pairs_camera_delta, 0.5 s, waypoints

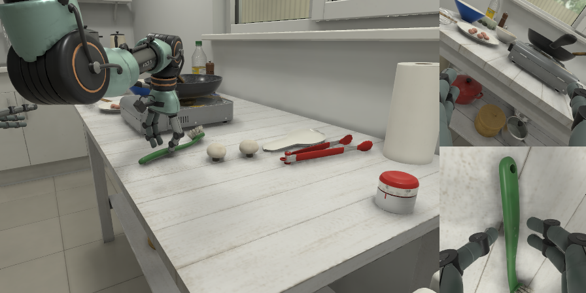R -145 -7 810, -8 90 44, -80 -32 51, 34, tips 0 -26 146, 12 25 147, -12 25 147. L -598 -98 966, 69 -18 70, 67 -22 -71, 126, tips 0 75 145, 12 -74 147, -12 -74 147. Camera 1093, -1 -94 -33

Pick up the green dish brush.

R: position x=-1 y=+16 z=+7 rotation rx=+0.1 ry=+0.0 rz=-0.1 thumb thumb_x=+0 thumb_y=+0 thumb_z=+0 index index_x=+0 index_y=+0 index_z=+0 middle middle_x=+0 middle_y=-1 middle_z=+0 | L: position x=+0 y=+0 z=+0 rotation rx=+0.1 ry=+0.0 rz=+0.0
